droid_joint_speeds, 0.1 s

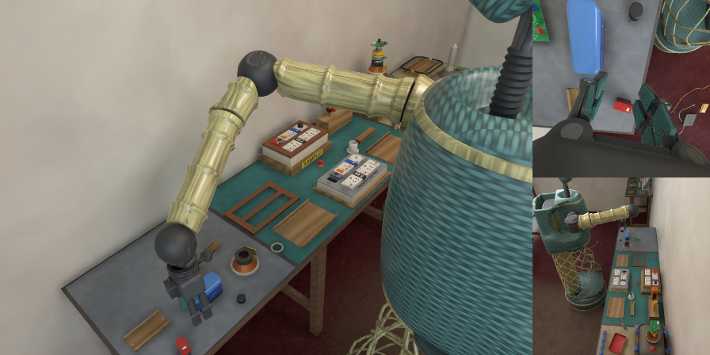R joints 97 1 66 100 -87 -66 33, 578 233 103, 0 -2 -100, -89 46 -1, 53. Torso joints 718. Camera 124 647 933, 38 -70 -61, -89 -44 -6

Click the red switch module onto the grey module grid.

[0.03, -0.43, 0.08, -0.59, 0.36, -0.13, -0.13, 0.53, -0.100]
